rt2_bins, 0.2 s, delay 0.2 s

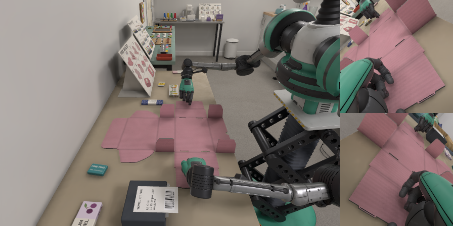R 446 -253 1, 0 17 -99, 0 99 17, 29, tips 16 16 107, 16 77 108, 6 44 74, -10 40 66, -21 40 59. L 449 263 1, 1 -17 -99, 0 99 -17, 29, tips 16 -16 107, 16 -77 108, 6 -44 74, -10 -40 66, -21 -39 59. Base. Camera 530 701 560, 2 -84 -55, -100 -2 0

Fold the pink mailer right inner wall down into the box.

0 128 130 135 128 128 128 179 128 128 128 128 128 128 128 128 128 128 128 128 128 128 128 128 126 134 128 128 128 182 128 128 128 128 128 128 128 128 128 128 128 128 128 128 128 128 128 128
